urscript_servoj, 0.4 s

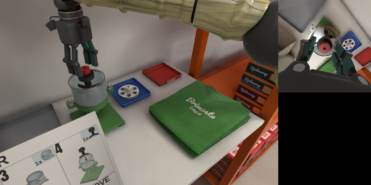R joints 129 6 61 57 134 94 8, 857 60 263, 0 1 -100, 57 -82 0, 61. Torso joints 397. Base. Camera 314 109 558, 71 -32 -63, -43 -90 -2
servoj([2.2469, 0.1062, 1.0673, 0.9987, 2.3455, 1.6347, 0.1389])
rq_move(117)
set_torso([0.397])
set_base([0.000, 0.000, 0.0000])

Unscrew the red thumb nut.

servoj([2.2412, 0.1124, 1.0682, 1.0144, 2.3403, 1.6196, 0.1458])
rq_move(137)
